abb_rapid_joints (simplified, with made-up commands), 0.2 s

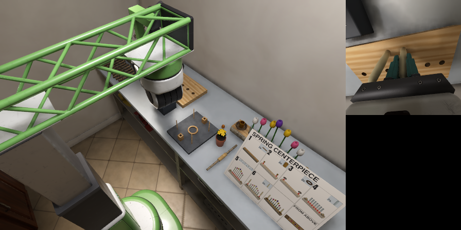R joints -80 69 88 35 -76 -74 44, 672 532 106, 1 0 -100, 0 100 0, 20. Torso joints 601. Base. Camera 51 -472 1057, 35 55 -76, 79 -61 -8
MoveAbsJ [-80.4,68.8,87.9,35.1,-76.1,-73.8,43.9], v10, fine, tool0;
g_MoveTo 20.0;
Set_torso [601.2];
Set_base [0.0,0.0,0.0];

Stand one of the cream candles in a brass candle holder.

MoveAbsJ [-81.1,69.4,87.8,36.6,-76.0,-74.7,43.2], v50, fine, tool0;
g_MoveTo 12.2;
Set_base [0.0,-0.1,0.0];
